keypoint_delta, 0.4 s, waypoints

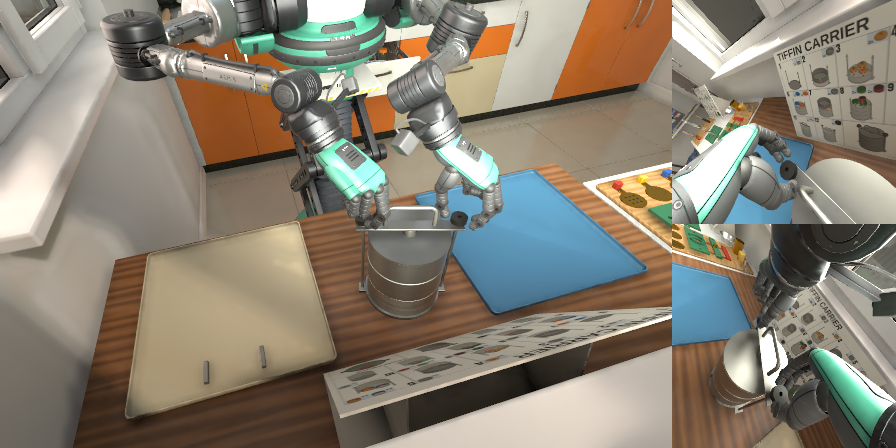R 27 409 432, 0 100 -1, 79 -1 -61, 21, tips 14 27 125, 23 63 126, 6 63 125, -10 42 58, -21 41 53. L 188 416 429, -1 100 0, -90 -1 44, 33, tips 15 -23 124, 24 -71 125, 6 -71 125, -10 -40 66, -21 -39 60. Base. Camera 624, -3 70 71, 100 5 0

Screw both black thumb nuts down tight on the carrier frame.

R500507500512501491488501509t502508498i500496499m500498500r500500500l501499501 L500501500497499502505499498t500500500i500501500m500500500r500500499l500500500 B500500500
